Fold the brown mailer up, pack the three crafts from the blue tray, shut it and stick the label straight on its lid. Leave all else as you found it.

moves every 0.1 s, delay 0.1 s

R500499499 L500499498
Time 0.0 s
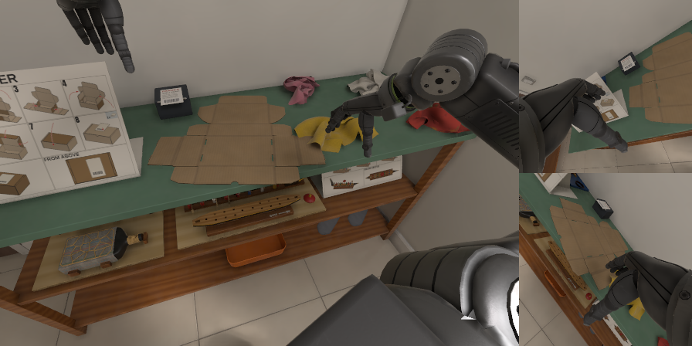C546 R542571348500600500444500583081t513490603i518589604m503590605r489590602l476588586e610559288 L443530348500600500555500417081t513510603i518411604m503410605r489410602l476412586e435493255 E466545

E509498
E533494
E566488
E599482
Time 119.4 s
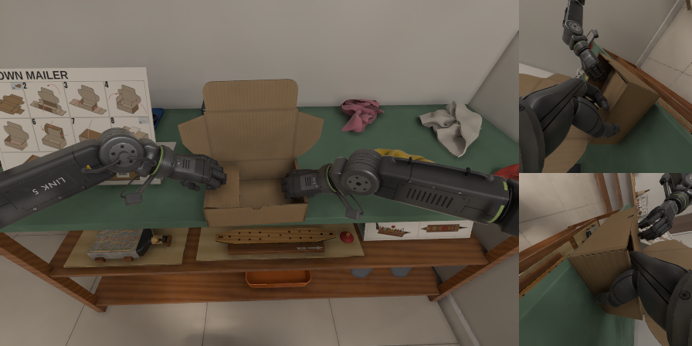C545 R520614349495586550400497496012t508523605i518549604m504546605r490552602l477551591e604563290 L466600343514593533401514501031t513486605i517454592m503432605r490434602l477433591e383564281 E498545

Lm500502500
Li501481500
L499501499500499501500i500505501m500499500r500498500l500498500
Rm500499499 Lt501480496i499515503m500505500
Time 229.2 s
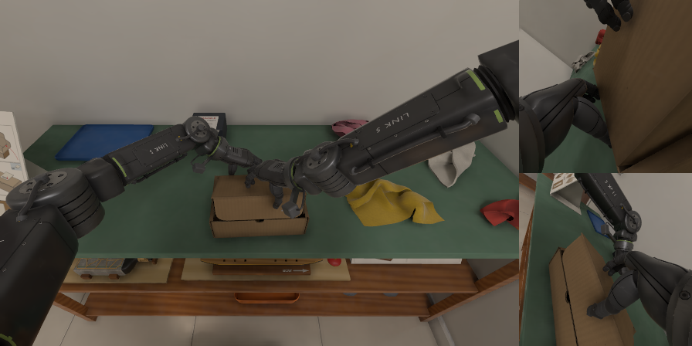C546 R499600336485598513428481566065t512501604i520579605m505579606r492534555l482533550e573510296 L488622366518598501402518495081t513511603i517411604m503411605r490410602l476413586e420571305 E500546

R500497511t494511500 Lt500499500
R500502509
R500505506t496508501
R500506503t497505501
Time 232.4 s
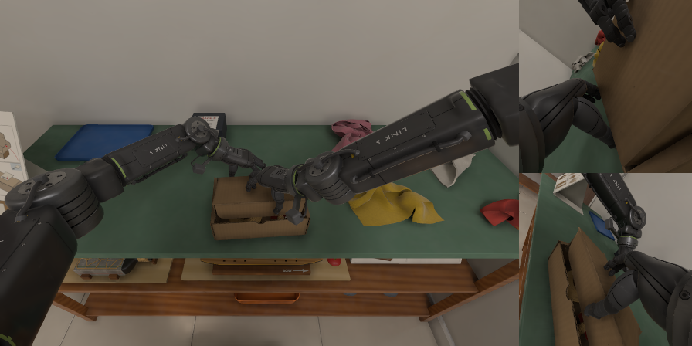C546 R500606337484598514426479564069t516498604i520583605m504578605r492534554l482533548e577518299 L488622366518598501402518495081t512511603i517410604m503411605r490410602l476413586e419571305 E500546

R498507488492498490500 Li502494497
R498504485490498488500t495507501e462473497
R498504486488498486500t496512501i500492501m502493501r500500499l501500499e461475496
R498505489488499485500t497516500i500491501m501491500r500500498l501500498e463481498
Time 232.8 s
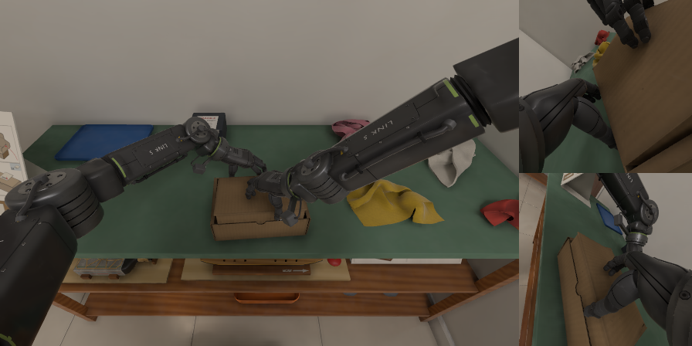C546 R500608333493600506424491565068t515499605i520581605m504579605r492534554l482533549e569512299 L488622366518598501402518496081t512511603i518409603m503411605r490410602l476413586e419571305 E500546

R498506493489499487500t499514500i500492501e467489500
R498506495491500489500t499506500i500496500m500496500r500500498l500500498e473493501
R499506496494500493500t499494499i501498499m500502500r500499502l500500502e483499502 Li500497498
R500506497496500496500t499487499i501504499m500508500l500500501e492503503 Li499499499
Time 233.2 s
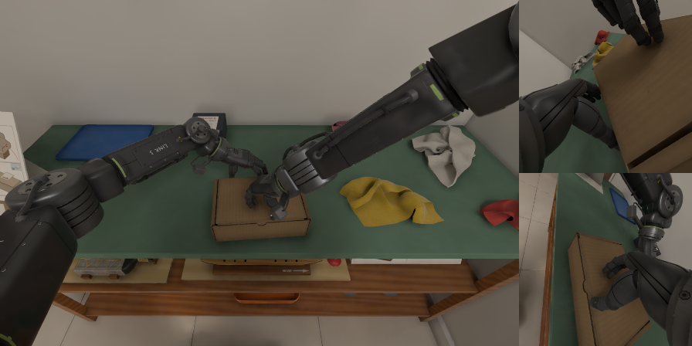C546 R500610331507600495424509564048t514512605i519575606m505571605r492534552l482533547e560508298 L489622366518598501402518496081t512511603i519408603m503411605r490410602l476413586e419571305 E500546

Ri501505500 Li499502501
Ri501505500m500507500r500500501l500500501 Li499502501
Rt500497500i500503500m500506500
Rm500506500
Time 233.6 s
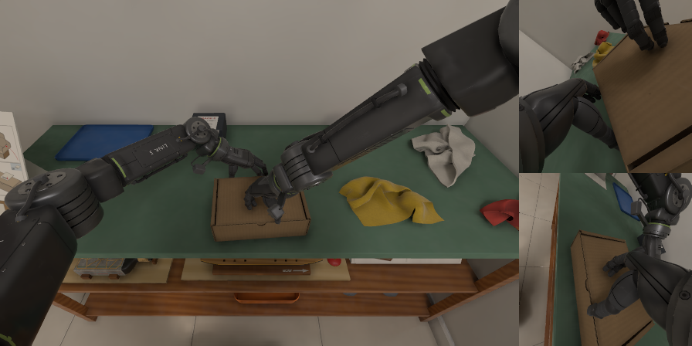C546 R499611330509599492424512564065t513500604i520579605m505576605r492533555l482533549e559509299 L488622366518598501402518496081t512511603i518411604m503411605r490410602l476413586e419571305 E500546

Rm501506500l500500501
R500500499m501506501
Ri499500500
Ri500499500m500505501
hold
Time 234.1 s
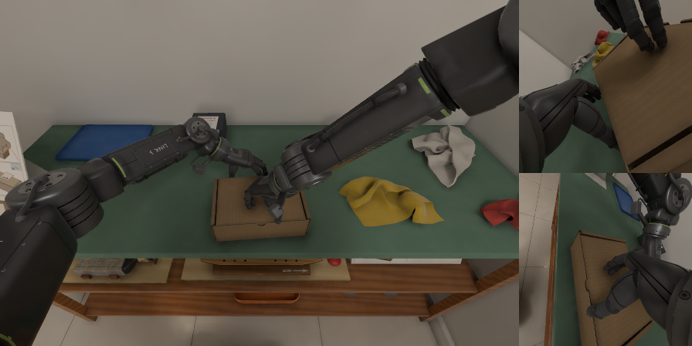C546 R499611330509599492424512564068t513499604i520580605m505580605r492533555l482533550e559508299 L488622366518598501402518496081t512511603i518411604m503411605r490410602l476413586e419571305 E500546

hold
Ri500499500 Lm500501500
Li498500500m500515499r500506501l500501500
Li497500500m500537489r500533497l501517505
Li496500500m501548469r501554475l504542498
Lm502535462r502546458l506552476
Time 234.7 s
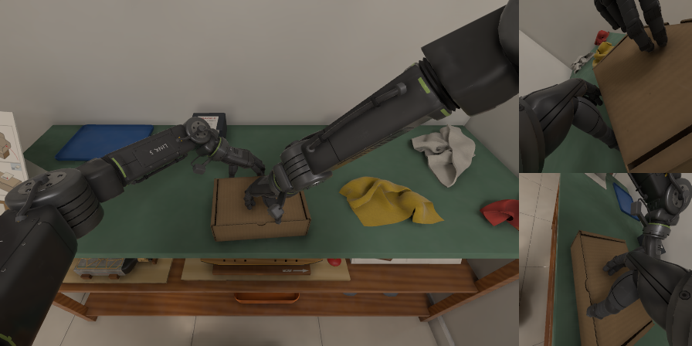C546 R499611330509599492424512564068t513499604i520579605m505580605r492533555l482533550e559508299 L488622366518598501402518496074t512511603i515411604m503437600r490431603l477423591e419571305 E500546

Lm501517472r502523460l504535460
Li499500500m501504488r500504476l502513468
Rm500503500 Lm500502494r500500491l500501485
Lm500500496r500500496l501500497
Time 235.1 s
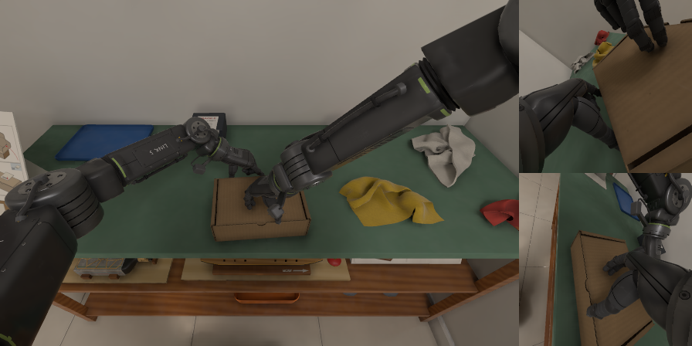C546 R499611330509599492424512564068t513499604i520579605m505580605r492533555l482533550e559508299 L488622366518598501402518496061t512511603i513411604m505463566r491466558l482468554e419571305 E500546

R501493499t500507500i500494500m500496500e499495497 L498491501t500494501i500505501l500499497
R502479500500499501500t500512500i500488500m500489500e498483488 L495477504t500489502i500511502
R510470505501495503500t500513500i500487500e518486487 L487464504501497498500t500488501i500511501
R523472513503487506500t500512500i500488500m500488500e560514493 L476457501502493494500t500487500i500512500
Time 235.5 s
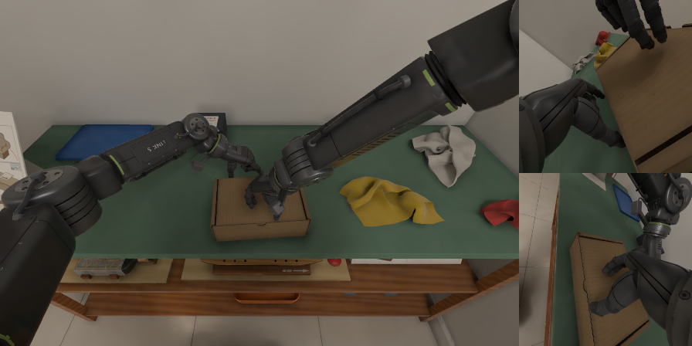C546 R500607330509599492424512563052t513507604i520571605m505573605r492533555l482533550e559507298 L488618366518598501402518496050t513504605i513419605m505463563r492466556l482467550e419570305 E500546

R536479521504480510500t500511500i500488500m500488500 L465457496502488489500t500490500i500511500
R550486530504473513500t500510500i500488500m500488500 L451460493503482483500t500489500i500511500
R562491536504469515500t500509500i500488500m500488500 L442465491504475477500t500495500i500505500m500500499
R569493539505466516500t500509500i500495500m500489500 L442473497506471473500t500499500i500501500
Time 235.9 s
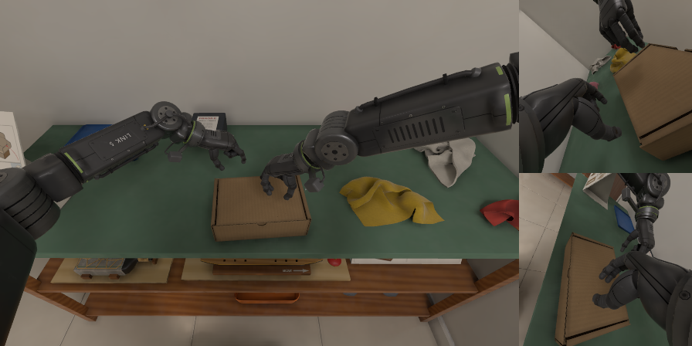C546 R510600338500600497411501546025t513520604i520556605m505559606r492533555l482533550e582517296 L476605366529595507406530482030t513490605i513432605m505463563r492466556l482467550e406566300 E500546

R571494539506466517500t500506500i500495500m500494500 L448482507506469471500i500501500
R566494537506467517500t500503500m500496500e518557494 L459491519506468471500t500496500i500506500r500500499l500500499
R558495533505471516500t500500499i500499500 L468499530506467470500t500499500i500502500r501500500l500501500
R539497523504479512500t500505499i499497499m500496499l500500499 L474504536506467470500t500498500i500502500r501500500
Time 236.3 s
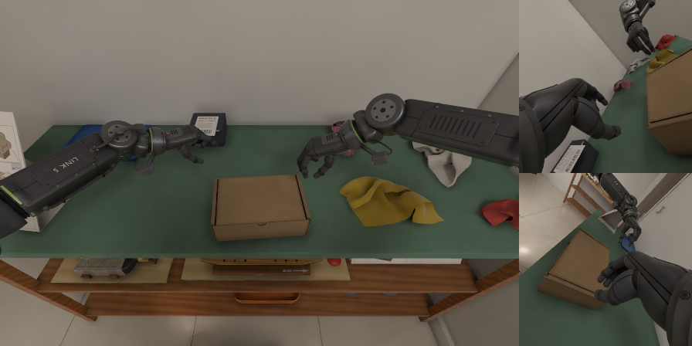C546 R530598351484599499402484511011t513527604i520550605m505551606r492533555l482533550e602544291 L462598370551581527430558457026t513488605i513436605m505463562r492466555l482467550e389571285 E500546

R521498512t500502500i500499500m500499500l500499500 L477507539507466470500t500499500i500498500r500500501
Rt500501500i500498500m500499499 L478508541507466471500r499500500
Rt500505498i500497499m500498498r500501499l500500499 L479512542506466472500
Rt500500501i500501500m500501500r500500501l501500500 L481520543505472476500
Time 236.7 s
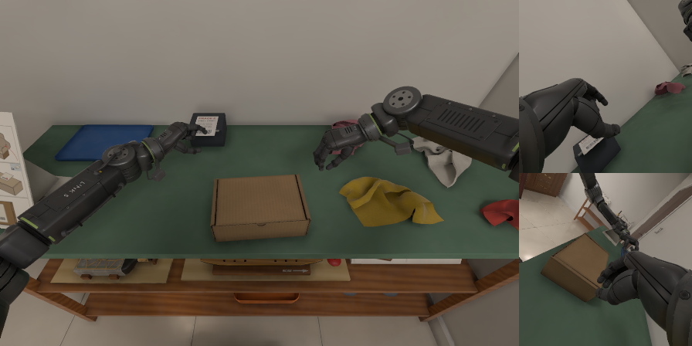C546 R537598355475597499403475496007t513529604i520549605m505549605r492533555l482532550e600550292 L455599383561560552471578445026t513487605i513435605m505463562r492466556l482468550e393586280 E500546

L485528542503478482500
Rt500498501l500500501 L491533538
R500500499 L497533532
L500524520500496498500
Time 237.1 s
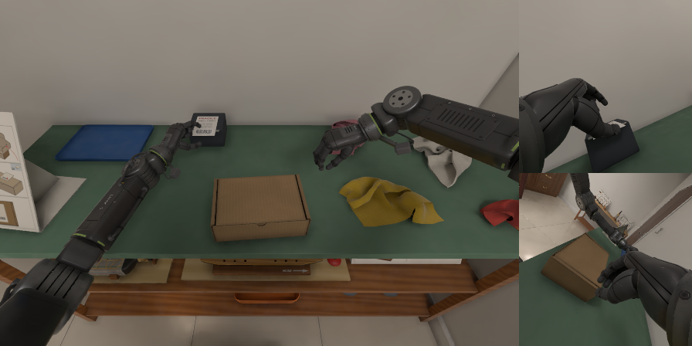C546 R537598355476597499403475496008t513529605i520550605m505549605r492533556l482533550e600550292 L450606397558547567498583444026t513487605i513434605m505463562r491466555l482468550e410601282 E500546

L502514510500498499500
hold
hold
hold
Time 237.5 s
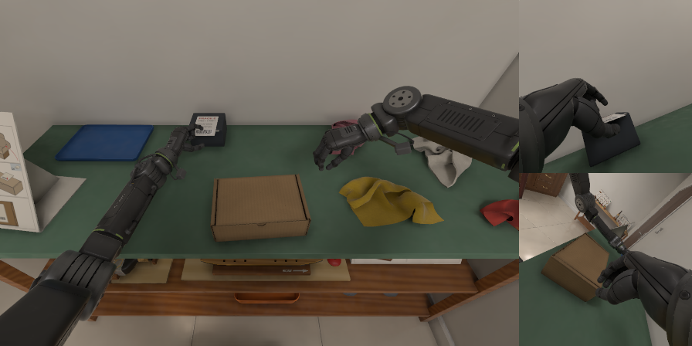C546 R537598355476597499403476496008t513529604i520550605m505550605r492533556l482533550e600550292 L450611401557546568500583444026t513487605i513434605m505463562r491466555l482468550e419601286 E500546

hold
L499502507t500495500i500505500
L499505514
L499507519t500495500i500505500
L501507520t500495500i500505500
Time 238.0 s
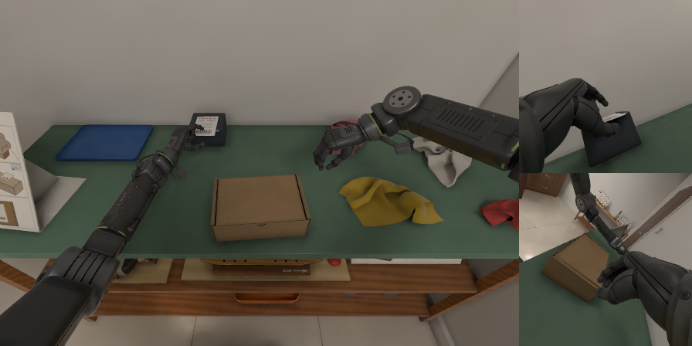C546 R538598355476597499403476496008t513529604i520550605m505550605r492533556l482533550e600550292 L450611404557546568500583444021t513484605i513438605m505463562r491466555l482468550e421600289 E500546

L501505517t500495500i500505500
L501503512t500495500i500505500
Lt500495500i500505500
Lt500495500i500505500
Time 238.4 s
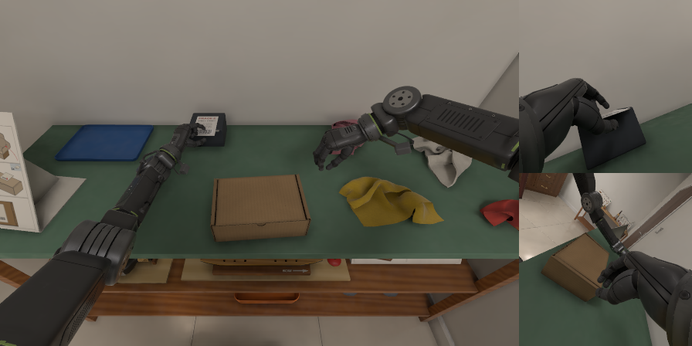C546 R537598355476597499403476496008t513529604i520550605m505550605r492533556l482533550e600550292 L450614410557546568500583444013t513479605i513443606m505463562r491466555l482468550e429592298 E500546

Lt500495500i500506500
Lt500495500i500506500
L500498498t499495500i500506500
Lt500495500i501506500
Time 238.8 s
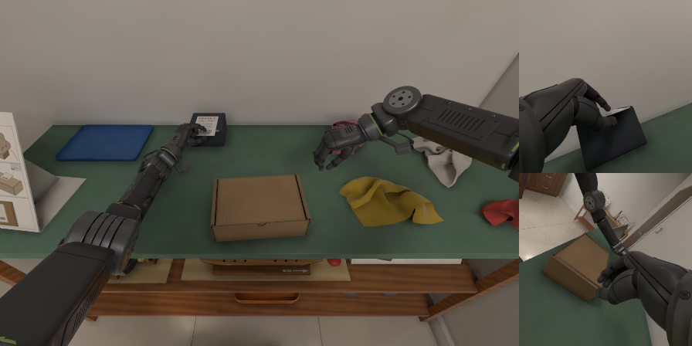C546 R537598355476597499403476496008t513529604i520550605m505550605r492533556l482533550e600550292 L450614411557546568500583444004t513473605i513449606m505463562r491466555l482468550e430589299 E500546

L500498498t500494500i501506500
Lt500494499i501505499
Lt500497499i500503499
Lt501494497i501507497r500500499l501499499
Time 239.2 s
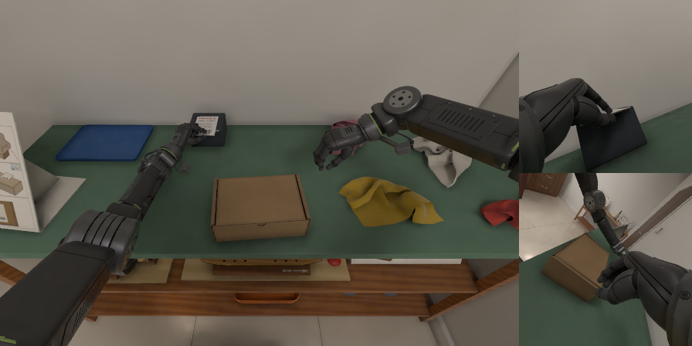C546 R537598355476597499403476496008t513529604i520550605m505550605r492533556l482533550e600550292 L450614411557546568500583444000t513468605i514454606m505463562r491466555l482468550e430589300 E500546

Lt501492497i502511496m500500497r500500497l501500498
hold
Ll501500498
Lm500500497r500500498l501500498
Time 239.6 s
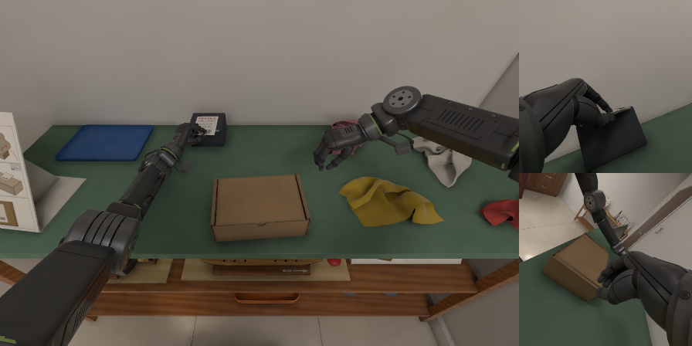C546 R537598355476597499403476496008t513529604i520550605m505550605r492533556l482533550e600550292 L450614411557546568500583444000t513466604i515455606m505463560r491466553l482467549e430589300 E500546

Lr500500498
Lm500500497r500500498l500500498
hold
Lm500500498r500500498l500500498
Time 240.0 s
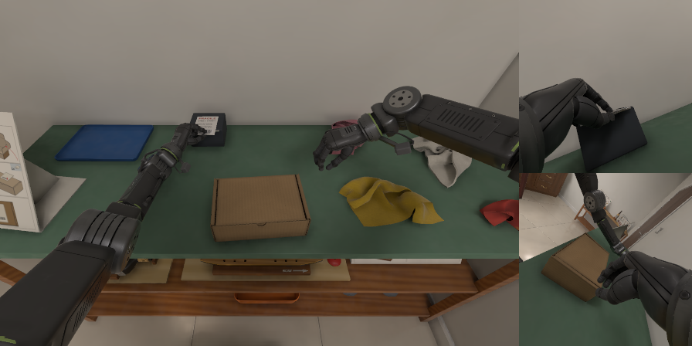C546 R537598355476597499403476496008t513529604i520550605m505550605r492533556l482533550e600550292 L450614411557546568500583444000t513466604i515455606m505463556r492467551l482467546e430589300 E500546

L500498497
L500496497m500500498r500499498l500499498
L500492497
L500488497
L500483497m500499499r500499499l500499499
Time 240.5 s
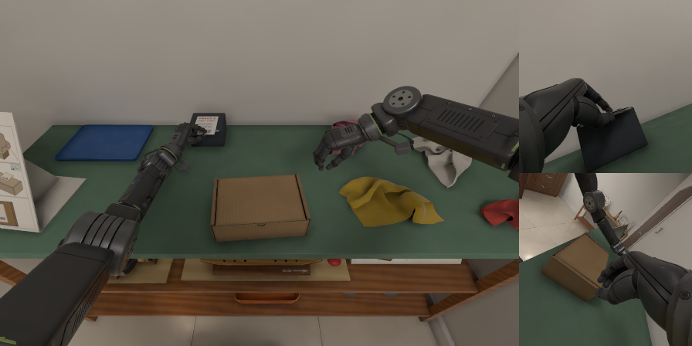C546 R537598355476597499403476496008t513529604i520550605m505550605r492533556l482533550e600550292 L450613411557546568500583444000t513466604i515456606m505463554r492466549l482467544e429590299 E500546

L499477497
L499470496
L499463494t502494498i500506498r500499499l500499500
L501457491t502495498i500505498r500499500
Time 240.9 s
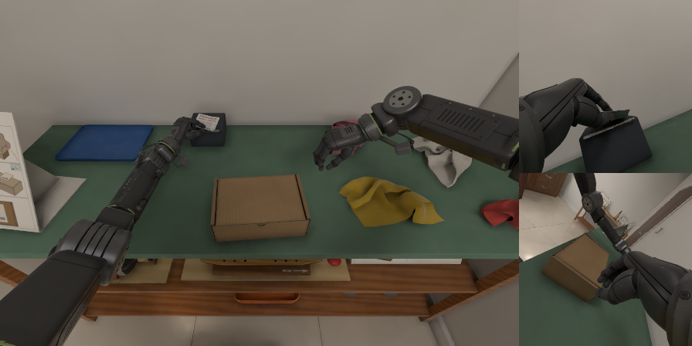C546 R537598355476597499403475496008t513529604i520550605m505550605r492533556l482533550e600550292 L450607411557546568500583444000t512466604i515457605m505462553r492465548l482466543e425593296 E500546

L503454486t502496498i500504498m500500501l500500501
L511458476t502495499i500505498m500501502r500500501
L523467461t503494498i501506498
L535479448501499499500t502493498i501507498m501500500
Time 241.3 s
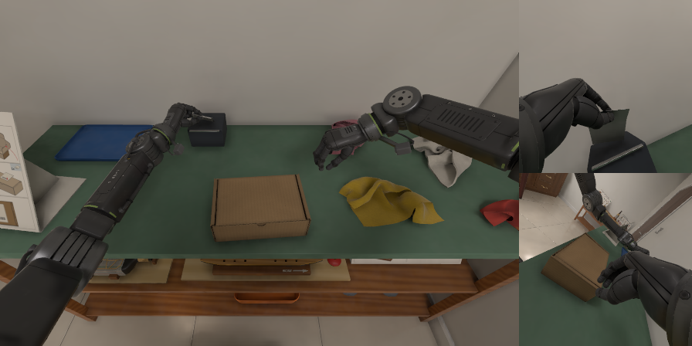C546 R537598355476597499403475496008t513529604i520550605m505550605r492533556l482533550e600550292 L451594407556546568500583444000t513466604i514457605m505462554r492464548l481465544e414593292 E500546

L543489440i501508497r500500499l501500499
L547494436500499499500t502492498m500499498e474507473
L547497435500499500500e479505477
L547498435500499500500r499499499e486506481
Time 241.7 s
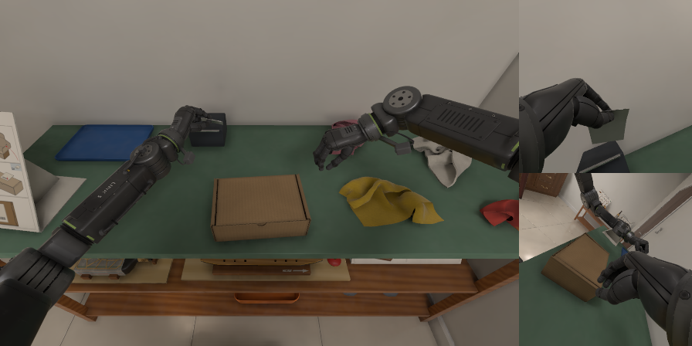C546 R538598355476597499403475496008t513529604i520550605m505550605r492533556l482533550e600550292 L463588391555546570501583444000t513466604i514457605m506462554r492465548l482465543e403595282 E500546

L547498435e493509484
L547498435500499500500e500512487
L547498436e506515489
L547498436500499500500e513518491
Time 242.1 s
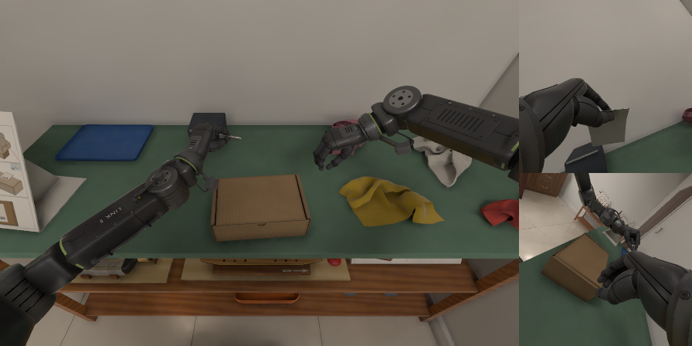C546 R538598355476597499403475496008t513529604i520550605m505550605r492533556l482533550e600550292 L478588370554546570503583444000t513465604i514457605m505462553r491464547l482465543e399597276 E500546

L547497436500499500500e519521492
L545499438e524524492
L542503443501499500500e527526490
L533510455501499500500e525524488
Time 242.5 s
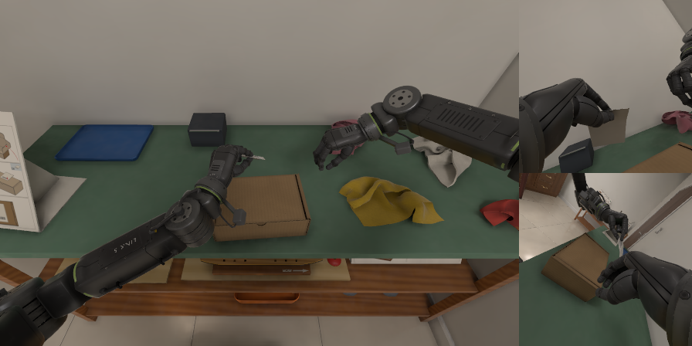C546 R537598355476597499403476496008t513529604i520550605m505550605r492533556l482533550e600550293 L492587350553546571503583444000t513465604i514457605m505462553r491464547l482465543e404603273 E500546

L521519471e518519486
L511523484
L504523490
L502518492
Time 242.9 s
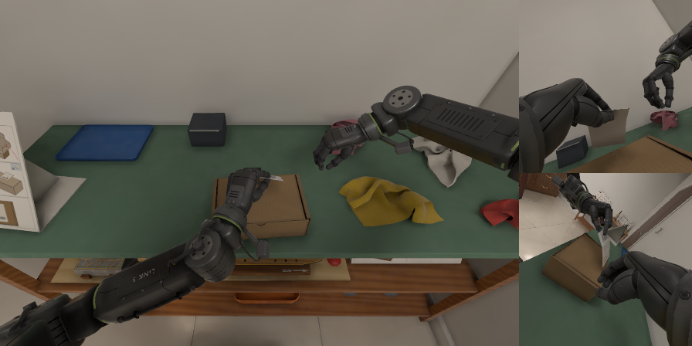C546 R537598355475597499403475496008t513529604i520550605m505550605r492533556l482533550e600550293 L501592339552546572504583444000t513465604i514457605m505462553r491464547l482465543e410610269 E500546

L501514492
L500510494
hold
hold
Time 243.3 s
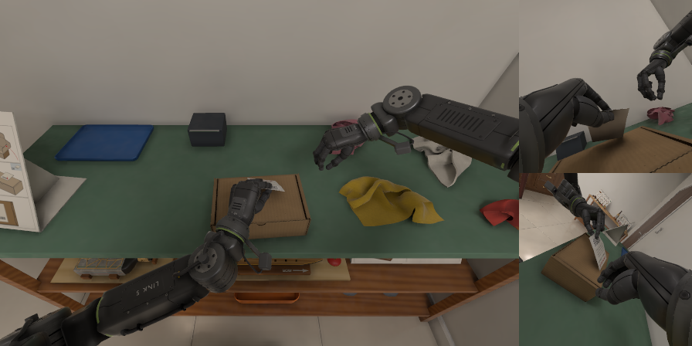C546 R537598355476597499403476496008t513529604i520550605m505550605r492533556l482533550e600550293 L502597336552546572504583444000t513465604i514457605m505462553r491464547l482465543e410612265 E500546

hold
hold
R487501499 L501502498500498494500
R474502498 L502505497501496489500
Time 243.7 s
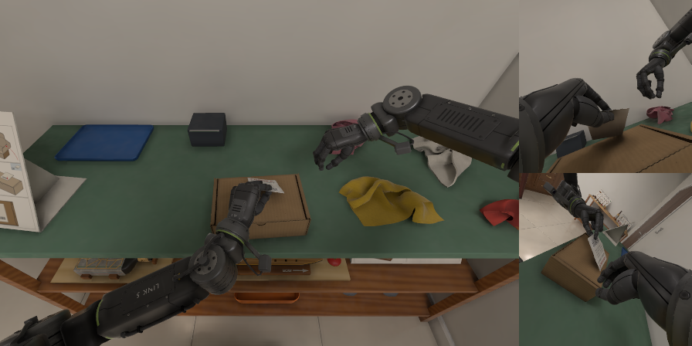C546 R537598355476597499403476496008t513529604i520550605m505550605r492533556l482533550e600550293 L501598336552546572504583444000t513465604i514457605m505462553r491464547l482465543e410612265 E500546

R462503498 L503508496501495486500
R456504498e481499515 L503508496501495487500
R452504498 L502509496501496491500
R451504498 L501510496e506505493
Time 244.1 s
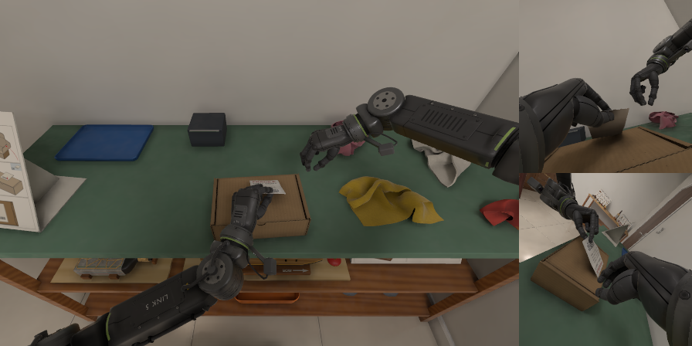C546 R528599355476597499403476496008t513529604i520550605m505550605r492533556l482533550e596550296 L502600336554539575517582445000t513465604i514457605m505462553r491464547l482465543e415617260 E500546

R451504499 L500511496
R452505499 L500512496
R457509499 L500513496
R464512498e477505513 L500513496
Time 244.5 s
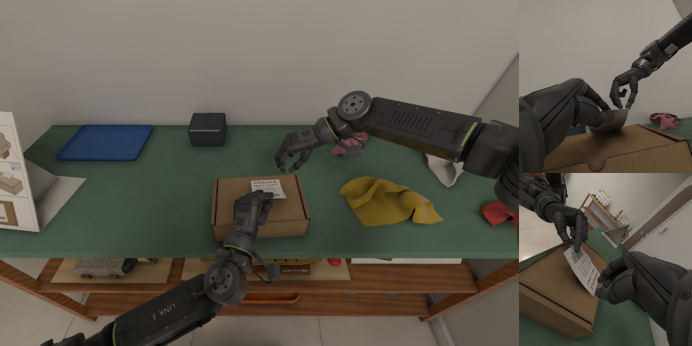C546 R512600355476597499403476496008t513529604i520550605m505550605r492533556l482533550e589550301 L503603335554536576521582446000t513465604i514457605m505462553r491464547l482465543e416618257 E500546

R475516498 L500513496
R485518498 L500512497
R492518498 L500509498
R496517499 L500506499
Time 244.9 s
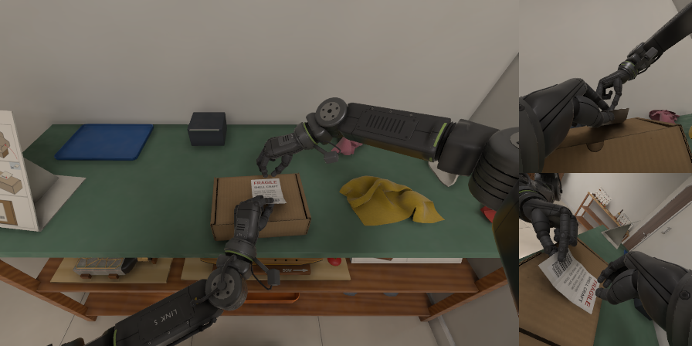C546 R503604355476597499403476496008t513529604i520550605m505550605r492533556l482533550e583552304 L503607334554536576521582446000t513465604i514457605m505462553r491464547l482465543e417619256 E500546

R498514499 L500503499
R499512499 L500502499
R500509499
R500508499
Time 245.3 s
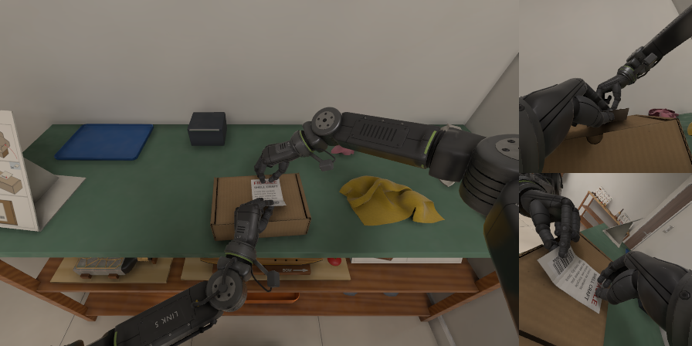C546 R502609355476597499403476496008t513529604i520550605m505550605r492533556l482533550e582555305 L503609334554536576521582446000t513465604i514457605m505462553r491464547l482465543e417619255 E500546

hold
hold
R499500498t500497501
R498496496
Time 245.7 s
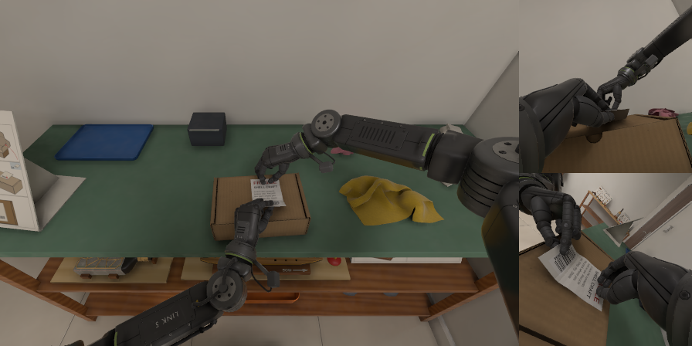C546 R502610356476597499403476496005t513531603i520550605m505550605r492533556l482533550e581556305 L503609334554536576521582446000t512465604i514457605m505462553r491464547l482465543e416619255 E500546

R499493488t500496502 Lt503492497l500499500
R501492480e512490495
R502494474t500499500
R503499473t500501499
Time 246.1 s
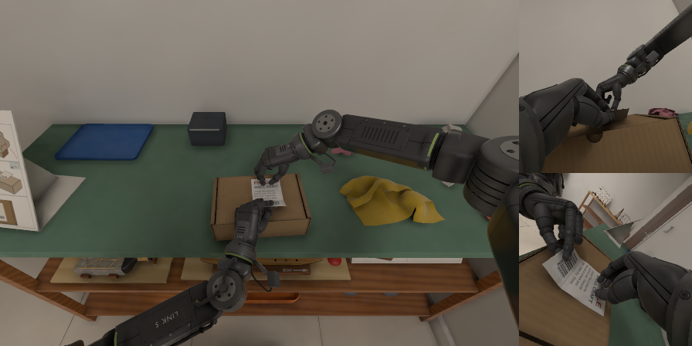C546 R502609352476597499403476496009t513528605i520550605m505550605r492533556l482533550e584554303 L503609334554536576521582446000t513465604i514457605m505462553r491464547l482465543e417619255 E500546

R502505478
R501509486t500501500
R500509492
R499508496
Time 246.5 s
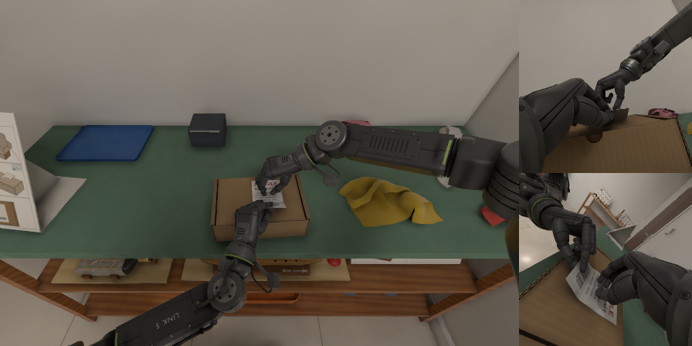C546 R503611346476597500403476496008t512529604i520550605m505550605r492533556l482533550e588554301 L503610334554536576521582446000t513466604i514457605m505462553r491464547l482464543e417619255 E500546

hold
Rt502498501
R498506498t503497501
Rt503496501
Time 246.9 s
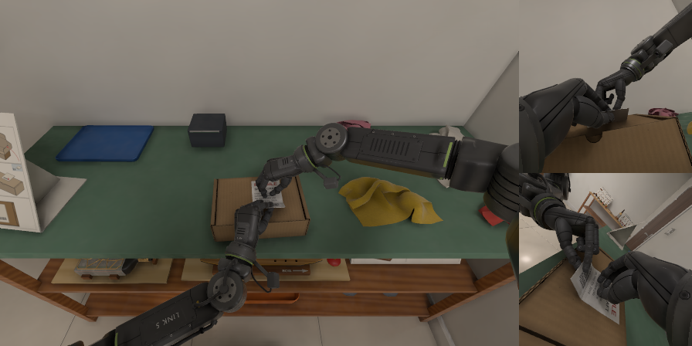C546 R503612346476597500403476496006t511531603i520550605m505550605r492533556l482533550e588554301 L503610334554536576521582446000t512466604i514457605m505462553r491464547l482464543e416619255 E500546

hold
Rt504495502
L500498500500500501500t502496499i501504499
Rt504495502 L500496501500500502500t500499500i500501500
Rt504494502 L500495501500500505500t500501500i500499500
Rt505494502 L500494501499500507500t501502500i500498500
Rt505493502 L500494501499500509500t501502500i500497500
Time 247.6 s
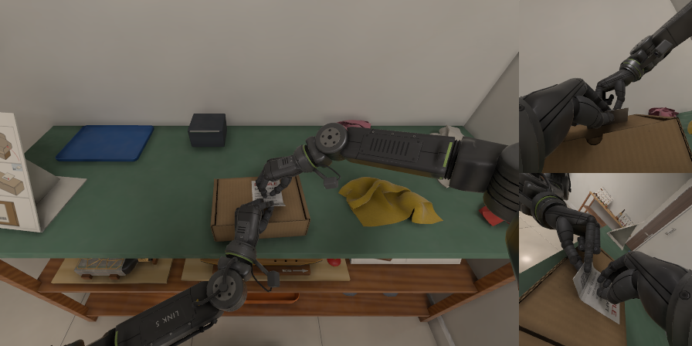C546 R503612345476597500403476496006t511531604i520550605m505550605r492533556l482533550e588554301 L503610334553537576519582446000t511467605i514457606m505462553r491464547l482464543e416619256 E500546

L500494502499500510500t501502500i499495500
Rt505493502 L500494502499500511500t502507499i498488500m500501504r500502502l500502502
L501495502499500512500t502514499i498482501m500500505r500501502l500501502
Rt505492502 L501495502499500512500t503520498i499479499m500500505r500502506l500501503
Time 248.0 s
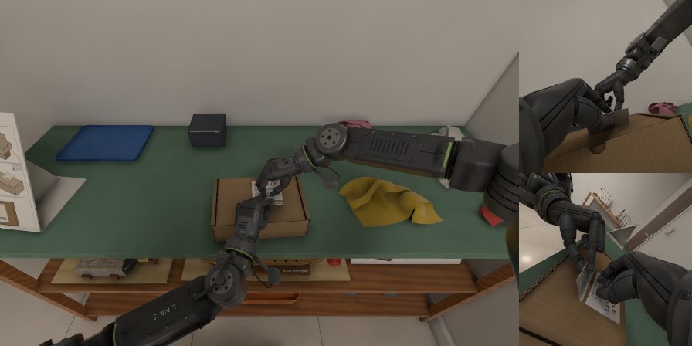C546 R503612345476597500403476496006t512531604i520550605m505550605r492533556l482533550e588554301 L503608335549544576511583445001t511473605i514455606m505462553r491464547l482465543e416618258 E500546

L502495501499500513500t503523498i500482500m500502504r500500504
L502495502499500513500t503519497i500489499m500501504r500500502l501502503
Rt504492502 L503495501499500513500t503512498m500500504r500500502l501502503
L503496500499500512500l501501503e498494516
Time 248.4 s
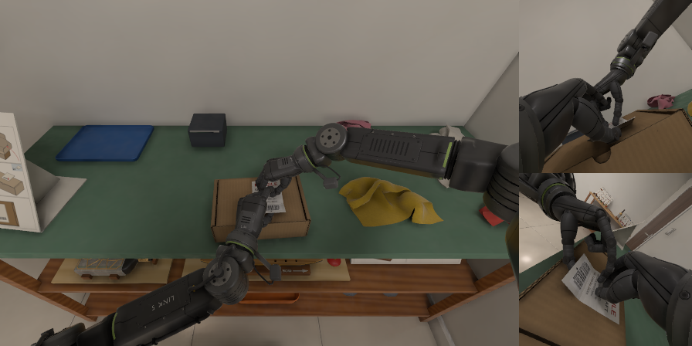C546 R503612345476597500403476496007t515530604i520550605m505550605r492533556l482533550e588554301 L504607336542551575499583444033t513494603i513433606m505464560r491465552l482466546e415616262 E500546

Rt501492502 L503496499499501511500t502505500m500500501e499494516
L502496498499501509500t501502500r500500502
Rt501491502 L502496497499500507500t500498500l500500501
Rt500491502 L501497495t498492502
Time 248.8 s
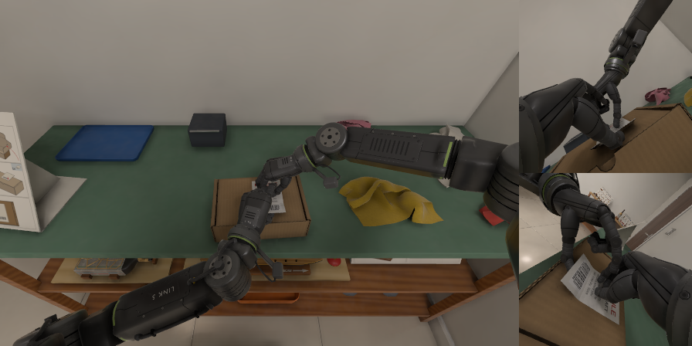C546 R503611345476597500403476496007t514530604i520550605m505550605r492533556l482533550e588554301 L504605336536556575488582444040t515500602i513431605m505463562r491466554l482467549e415614266 E500546

L501497493500500502500t498491502
L501498491
Rt500491502 L501498489
Rt499491501 L501498490
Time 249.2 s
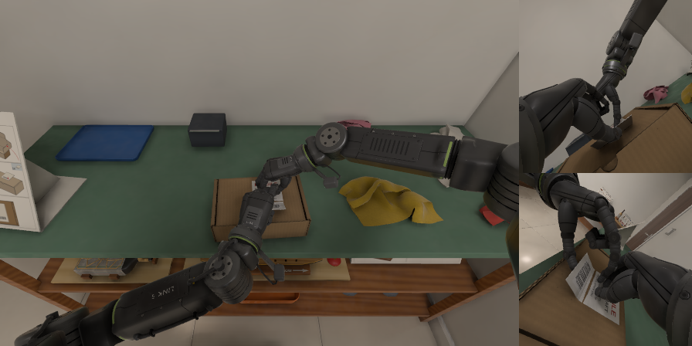C546 R503611345476597499403476496007t514530605i520550605m505550605r492533556l482533550e588554301 L505605334533558574485581443032t513492604i513431605m505464562r491466555l482468550e415614267 E500546

Rt499490501
hold
Rt499490502
hold
